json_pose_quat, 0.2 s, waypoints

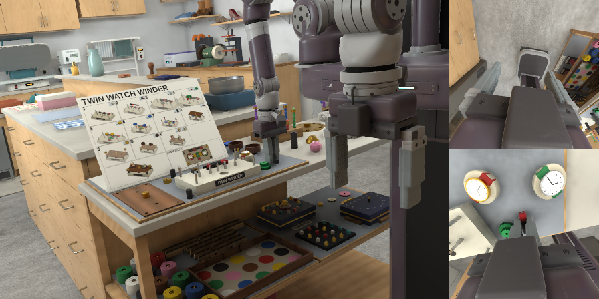R 24 -431 30, -1 0 -100, -99 15 1, 12. L 405 174 195, 0 0 -100, 0 -100 0, 94. Base. Camera 842 469 401, -56 -79 -26, -79 60 -10
{"right": {"position": [0.024, -0.431, 0.030], "rotation": [0.003, 0.652, -0.758, -0.001], "gripper": 0.012}, "left": {"position": [0.405, 0.174, 0.195], "rotation": [0.001, -1.000, 0.000, 0.001], "gripper": 0.094}, "base": [0.000, 0.000, 0.000]}

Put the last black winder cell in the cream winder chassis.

{"right": {"position": [0.029, -0.433, 0.051], "rotation": [0.003, 0.625, -0.780, -0.001], "gripper": 0.000}, "left": {"position": [0.405, 0.175, 0.195], "rotation": [0.000, -1.000, 0.000, 0.000]}}
